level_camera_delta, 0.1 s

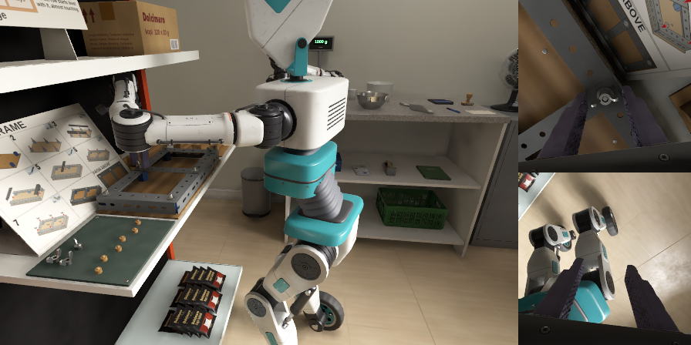R 124 328 1302, 15 96 -25, 86 0 50, 56. L -407 371 937, 0 100 0, -83 0 56, 47. Base. Camera 435, -1 40 92, 100 1 0

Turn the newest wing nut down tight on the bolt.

R500500500 L500500500500448500500
